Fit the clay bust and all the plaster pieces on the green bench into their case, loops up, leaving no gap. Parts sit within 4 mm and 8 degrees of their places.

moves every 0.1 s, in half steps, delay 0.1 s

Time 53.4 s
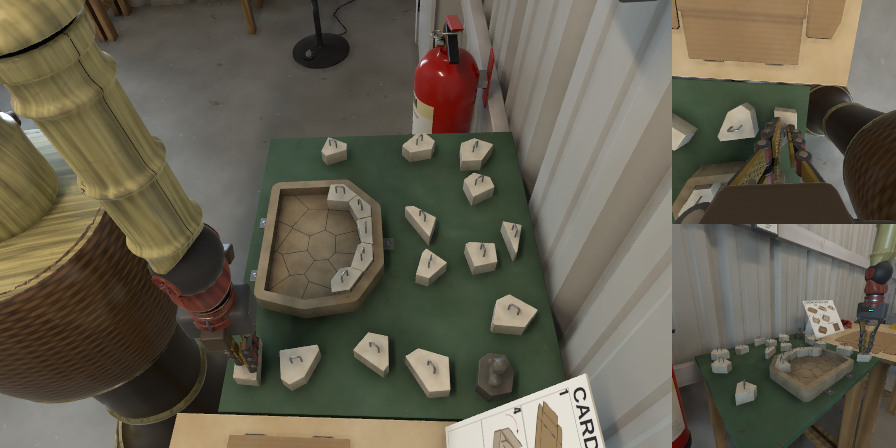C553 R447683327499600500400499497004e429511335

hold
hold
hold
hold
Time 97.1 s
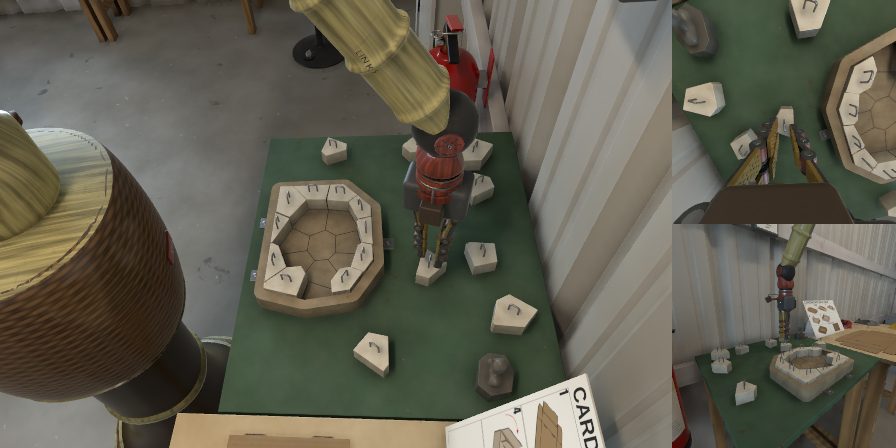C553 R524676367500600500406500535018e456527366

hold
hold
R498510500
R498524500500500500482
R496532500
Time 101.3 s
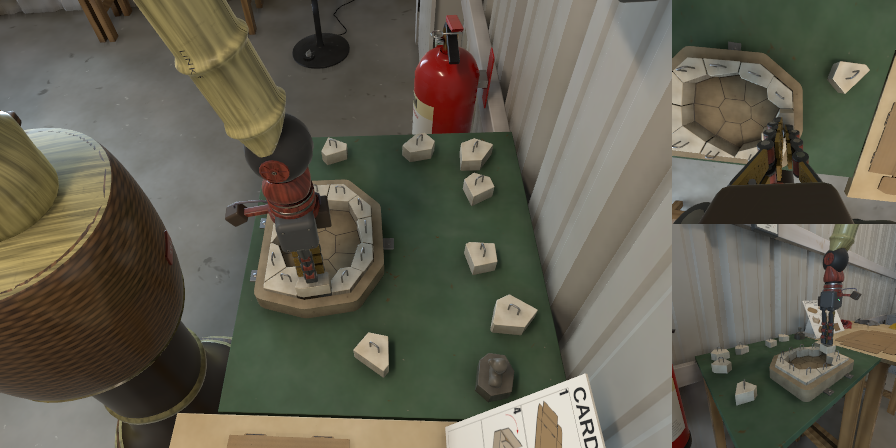C553 R473673358500600500511500401003e433508360

R498508500
R498508500
R498508500
R498508498
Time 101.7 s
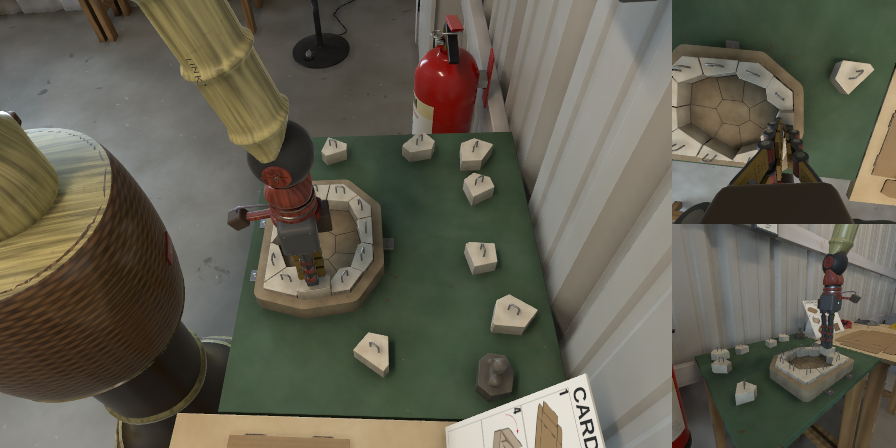C553 R473676358500600500511500401003e435510360

R498508498
R496508498
R498508500
R498508500
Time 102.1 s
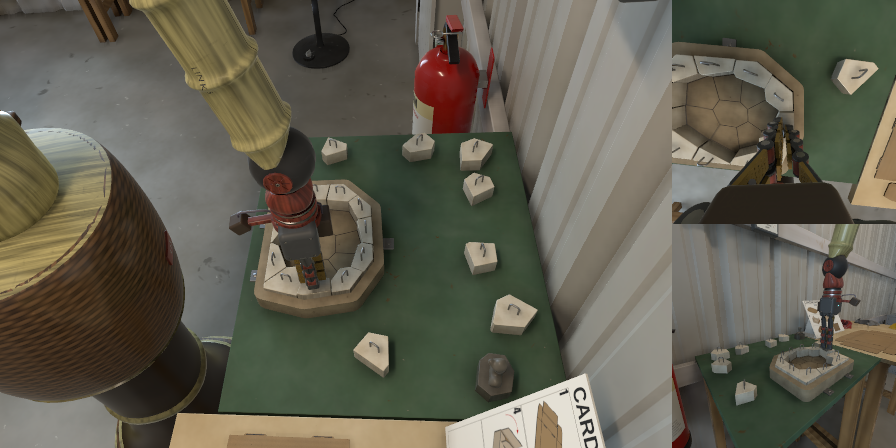C553 R473678357500600500511500401003e437512360

R498506500
R498504500
R498496500
hold
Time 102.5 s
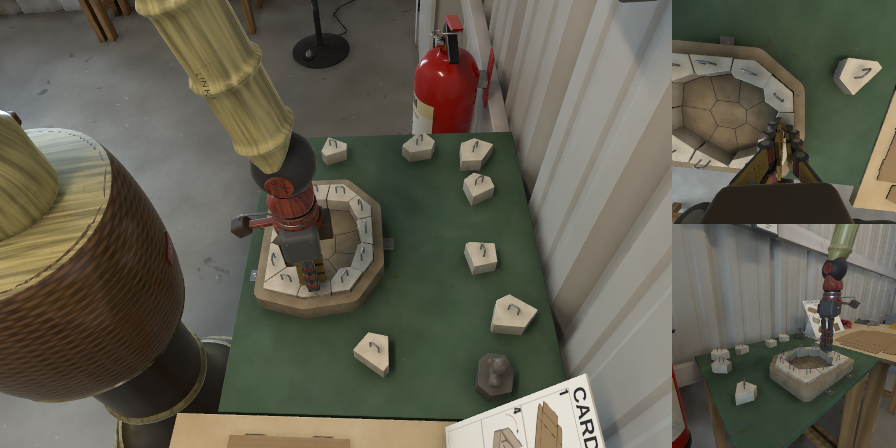C553 R473680357500600500511500401003e437513360

hold
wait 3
R498498500500500500512
hold
hold
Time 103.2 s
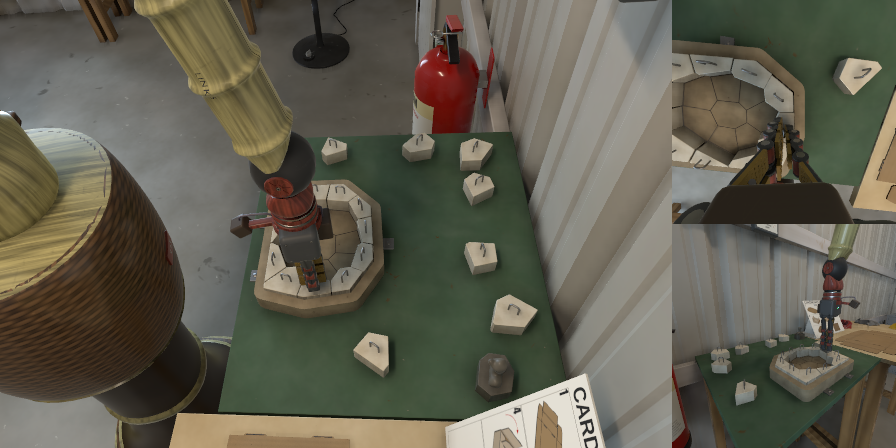C553 R473680357500600500511500401003e437513360

hold
hold
hold
hold
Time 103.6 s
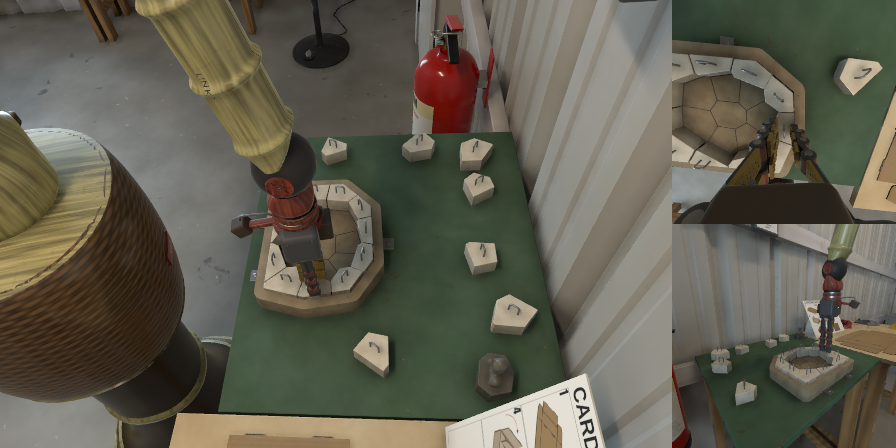C553 R473680357500600500511500401018e437513360

hold
R498482500
R500466500
R508456506
R522460516500498500500
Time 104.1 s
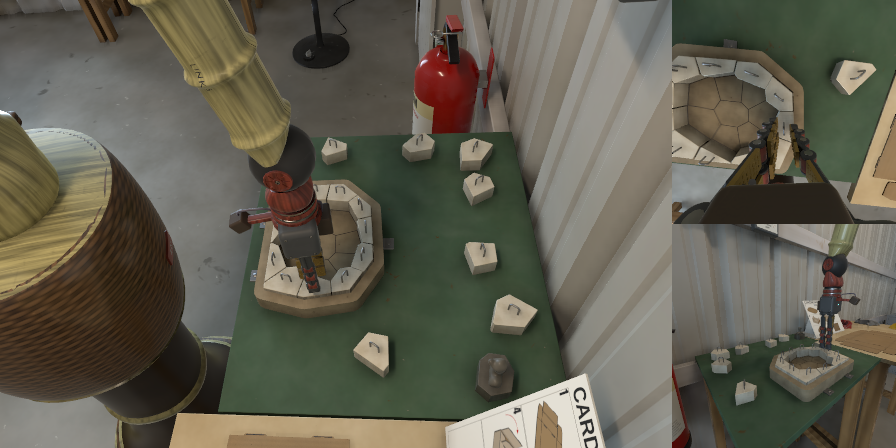C553 R474676357500600500511500401018e435511360

R551474537500494500500
R579488554500490500500
R601498568500488500500
R609498574502486500500
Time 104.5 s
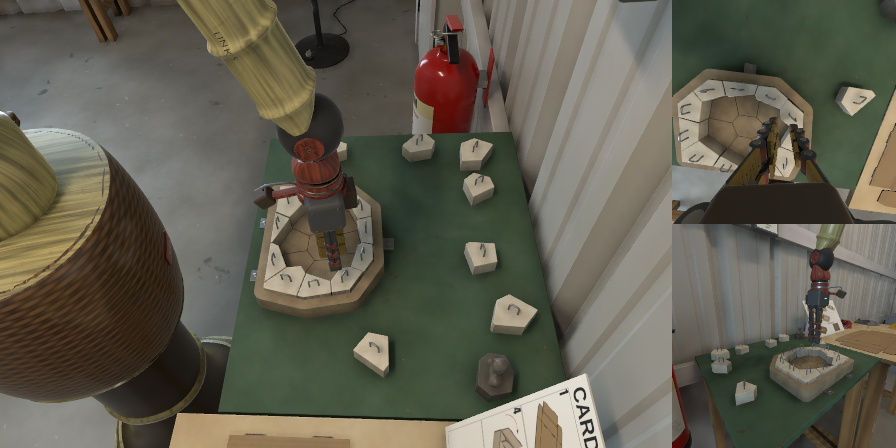C553 R488672368500600499517499401018e439511366

R610496578502486500500
R611496576502488498500
R611496576500488498500
R611496576502486498500
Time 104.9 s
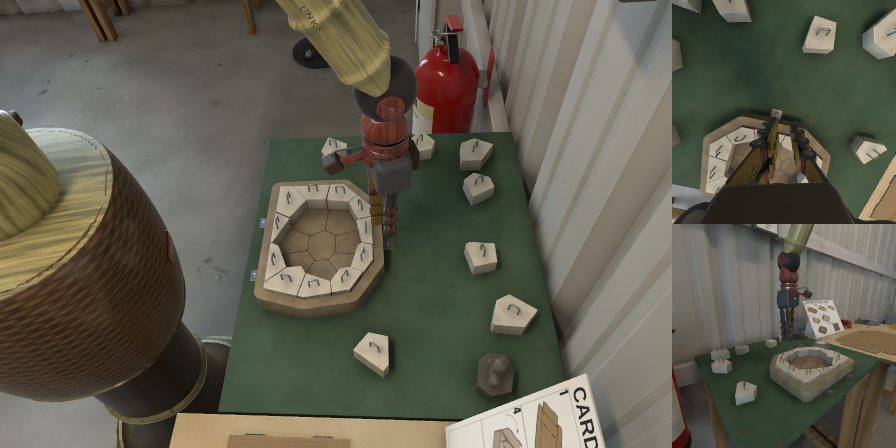C553 R511672384499600499526500403018e449519375

R613496576502486498500
R613496576502486498500
R611496574502488498500
R605498570502488498500
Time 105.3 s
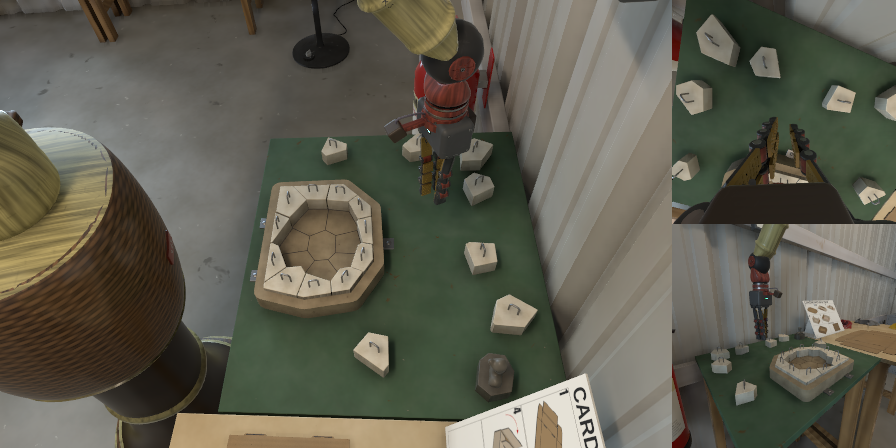C553 R534672400499600500535500406018e459531383

R589502560502488496500
R571508549500488496500
R547512531500490498500
R528516517502494498500
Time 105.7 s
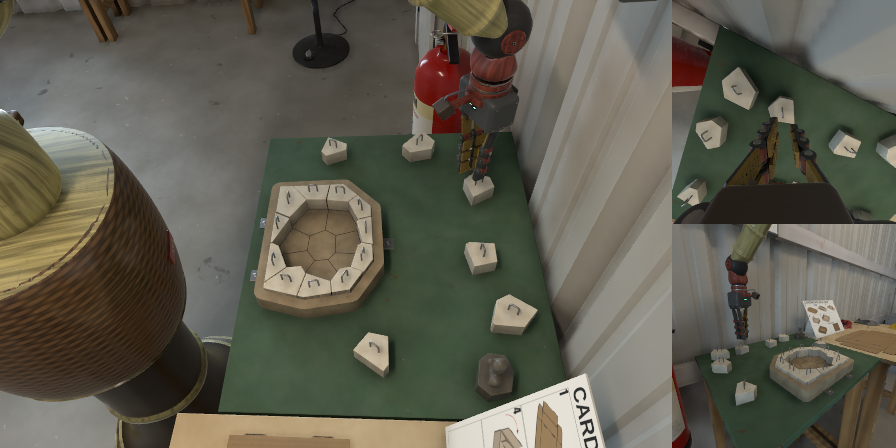C553 R549673410499600499542500409018e465542388

R512512504
R502506498
R498500498
R498498498
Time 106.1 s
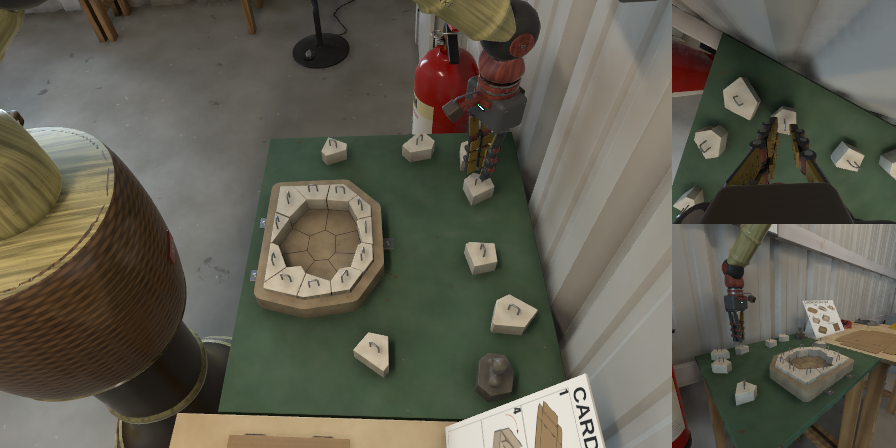C553 R552676412500600500544500410018e467547389

hold
hold
hold
hold
hold
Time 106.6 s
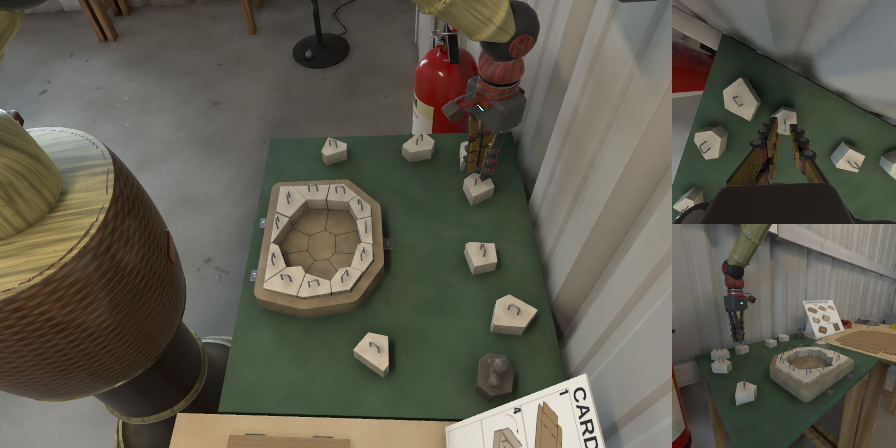C553 R552676412500600500543500410018e467547390

hold
R496496496
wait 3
R498510496500498500500
R498524496500498500482
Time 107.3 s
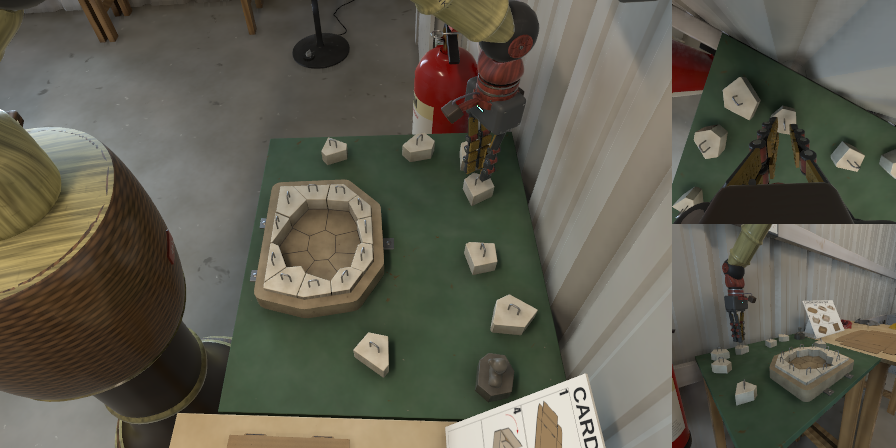C553 R552676412500600500544500410018e467547389

R498530496
R498522498
R498510498
hold
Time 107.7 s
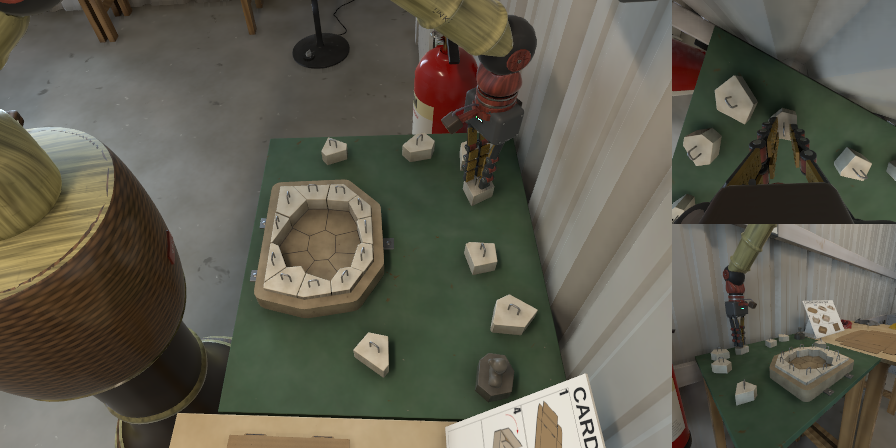C553 R552682412500600500544500410015e468551390

hold
hold
hold
hold
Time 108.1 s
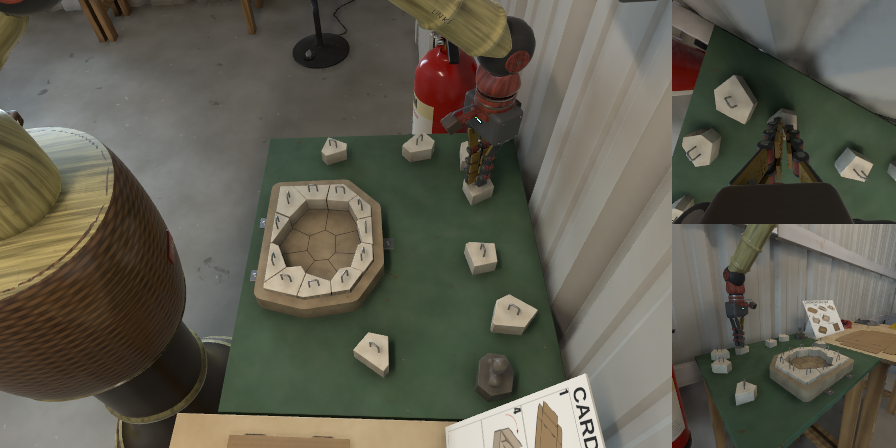C553 R552682412500600500544500410003e468551390

hold
R480478490500510500500
R458458481500520500500
R429430469500534498500
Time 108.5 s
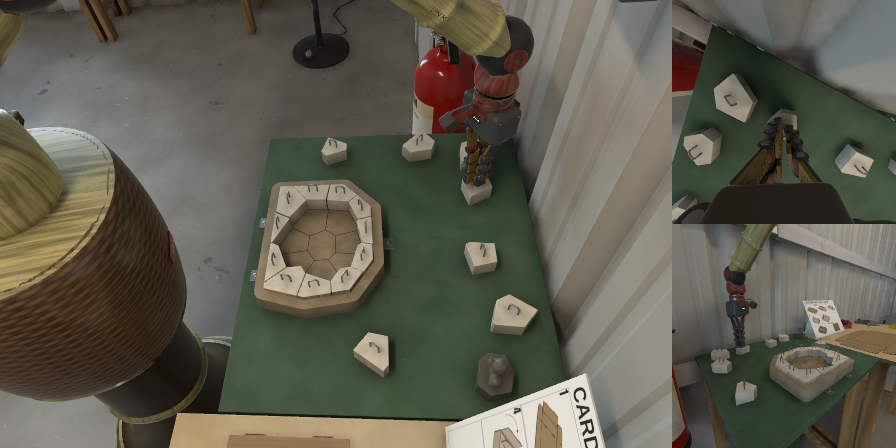C553 R550681411500600500540500408003e468550389

R405418460500546500500
R387424452500556502500
R377442450500562504500
R375468448500564504500
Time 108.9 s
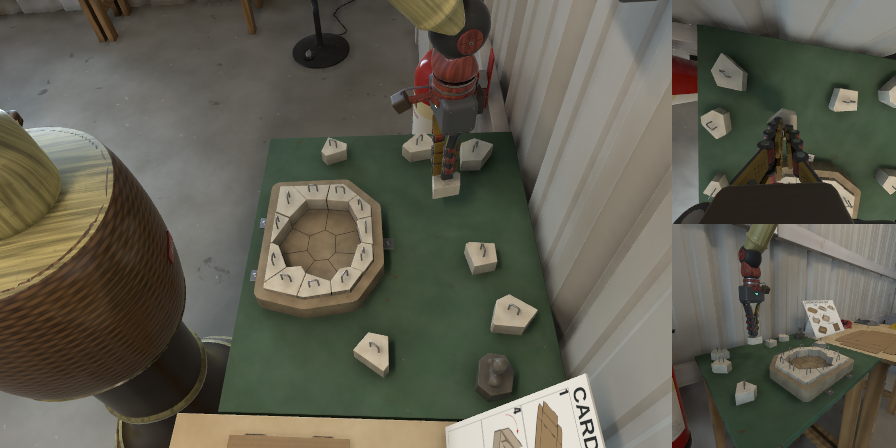C553 R527665401501600500503500400003e452523384

R375486449500564504500
R375496448500564504500
R375498447500566502500
R373496447500566502500
